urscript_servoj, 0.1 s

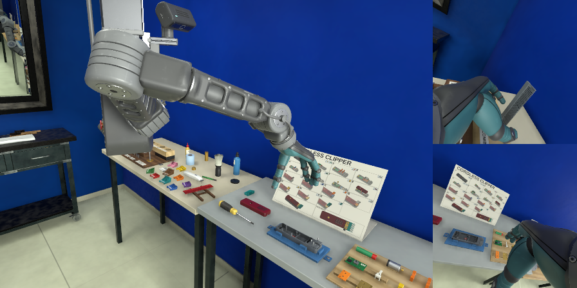R joints 37 126 -49 124 106 -34 8, 392 -509 1217, 0 0 -100, 100 0 0, 96, tips 15 -12 123, 21 106 124, 4 106 125, -13 107 122. L joints -30 41 55 55 99 -10 22, 204 947 988, 86 26 -44, 29 -96 0, 37, tips 15 -11 125, 15 -82 126, 6 -43 73, -10 -40 66. Torso joints 498. Base. Camera -79 -1050 1534, 38 88 -30, 92 -39 3
servoj([0.6540, 2.1983, -0.8613, 2.1626, 1.8428, -0.5867, 0.1467]) # right
rq_move(0) # right
set_thumb([0.015, -0.012, 0.123]) # right
set_index([0.021, 0.106, 0.124]) # right
set_middle([0.004, 0.106, 0.125]) # right
set_ring([-0.013, 0.107, 0.122]) # right
servoj([-0.5242, 0.7089, 0.9525, 0.9561, 1.7234, -0.1755, 0.3774]) # left
rq_move(157) # left
set_thumb([0.015, -0.011, 0.125]) # left
set_index([0.015, -0.082, 0.126]) # left
set_middle([0.006, -0.043, 0.073]) # left
set_ring([-0.010, -0.040, 0.066]) # left
set_torso([0.498])
set_base([0.000, 0.000, 0.0000])

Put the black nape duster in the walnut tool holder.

servoj([-0.5326, 0.7082, 0.9540, 0.9616, 1.7225, -0.1748, 0.3845]) # left
rq_move(156) # left
set_middle([0.007, -0.043, 0.073]) # left
set_ring([-0.010, -0.040, 0.065]) # left
set_base([0.000, 0.000, 0.0001])
